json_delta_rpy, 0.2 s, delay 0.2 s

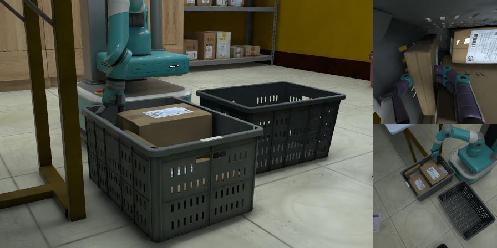R 378 -242 193, 0 -14 -99, 0 99 -14, 30, tips 0 -41 121, 10 3 119, -10 4 119. Camera 1524 -701 557, -81 52 -28, 54 84 1

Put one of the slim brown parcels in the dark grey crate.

{"arm": {"position": {"x": 1.3, "y": -0.1, "z": 45.2}, "rotation": {"roll": 0.8, "pitch": 0.2, "yaw": 0.5}, "grip": 0.14}}
